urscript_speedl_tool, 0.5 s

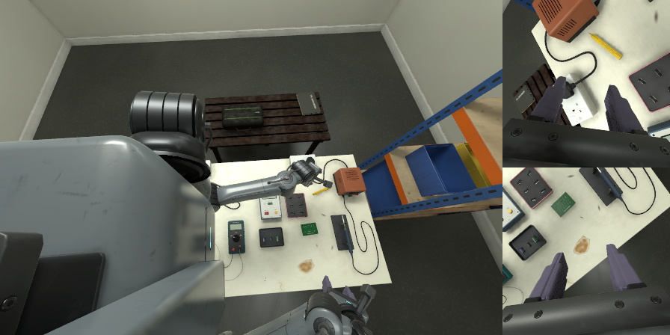R 274 685 -147, 22 92 32, 90 -7 -43, 56. L 290 795 264, 50 84 19, -56 49 -67, 56. Base. Camera 990, 0 93 36, 100 0 0

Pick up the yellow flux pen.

speedl(in_tool([-0.082, 0.024, -0.015, -0.16, 0.16, 0.66]), a=5) # right
rq_move(103) # right
speedl(in_tool([0.057, -0.004, 0.041, 0.04, 0.02, -1.12]), a=5) # left
rq_move(103) # left
set_base([0.000, 0.000, 0.000])
